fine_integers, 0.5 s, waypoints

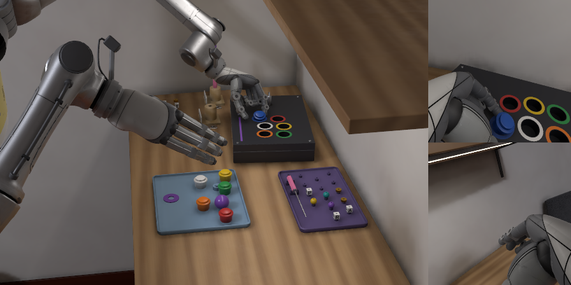R 532 -351 1123, 60 45 -66, 61 -79 2, 104, tips 9 -10 133, 25 112 135, 7 113 135, -11 113 131. L 726 311 835, 21 -60 -77, -89 -44 10, 25, tips 14 -24 134, 18 -84 136, 6 -47 80, -11 -43 71. Base. Camera 487 -1433 1680, 6 88 -47, 100 -9 -2
53168,-35073,112345,-25060,-8668,-11474,10370,876,-994,13308,2490,11223,13493,653,11267,13535,-1139,11306,13135,72600,31072,83534,22413,-13325,7202,2522,1417,-2377,13405,1808,-8366,13578,623,-4672,8012,-1090,-4348,7118,0,0,0

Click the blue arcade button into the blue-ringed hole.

53366,-35035,112308,-25063,-8664,-11457,10370,877,-993,13308,2491,11221,13493,655,11266,13535,-1140,11305,13136,71666,30433,81397,22354,-13162,6726,902,1455,-2311,13404,1610,-6310,13282,621,-4674,8022,-1087,-4341,7098,9,7,0
